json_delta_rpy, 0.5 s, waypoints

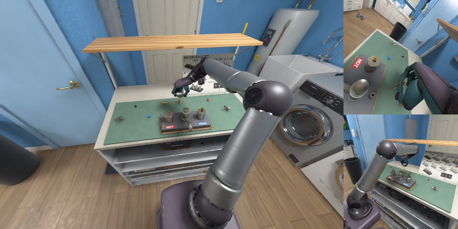R 583 23 145, 3 8 -100, 23 97 8, 1, tips 18 34 106, 19 56 108, 6 44 65, -10 42 58, -22 41 52. Base. Head -7 46. Camera 22 142 579, 69 -9 -72, -13 -99 0

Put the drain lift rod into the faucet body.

{"arm": {"position": {"x": -14.8, "y": -11.6, "z": -8.4}, "rotation": {"roll": 0.1, "pitch": 0.5, "yaw": 4.0}, "grip": 0.00, "thumb": {"thumb_x": 0.1, "thumb_y": 3.2, "thumb_z": -1.9}, "index": {"index_x": 0.7, "index_y": -4.9, "index_z": -2.4}, "middle": {"middle_x": 0.0, "middle_y": 0.1, "middle_z": 0.0}, "ring": {"ring_x": -0.2, "ring_y": 0.2, "ring_z": -0.1}, "little": {"little_x": 0.4, "little_y": 0.0, "little_z": -0.1}}, "base": {"forward": 0.1, "left": -0.1, "turn_left": 0.0}}
